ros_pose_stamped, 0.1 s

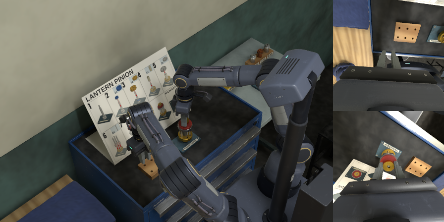R 433 -10 131, -1 0 -100, -53 85 0, 30. L 384 239 162, 0 0 -100, -1 -100 0, 15. Base. Camera -466 896 1504, 52 -47 -72, -69 -72 -3
right_pose: {position: {x: 0.4326, y: -0.0103, z: 0.1311}, orientation: {x: 0.277, y: -0.961, z: -0.001, w: 0.004}}
right_gripper: {position: 0.0305}
left_pose: {position: {x: 0.3842, y: 0.2391, z: 0.1618}, orientation: {x: -1.000, y: 0.003, z: 0.001, w: 0.000}}
left_gripper: {position: 0.0148}
base: {forward: 0.0000, left: 0.0000, turn_left: 0.000}

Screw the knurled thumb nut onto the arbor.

right_pose: {position: {x: 0.4327, y: -0.0099, z: 0.1295}, orientation: {x: 0.175, y: -0.985, z: 0.003, w: 0.005}}
right_gripper: {position: 0.0000}
left_pose: {position: {x: 0.3844, y: 0.2392, z: 0.1620}, orientation: {x: -1.000, y: 0.003, z: 0.001, w: 0.000}}
left_gripper: {position: 0.0146}
base: {forward: 0.0001, left: 0.0002, turn_left: 0.000}
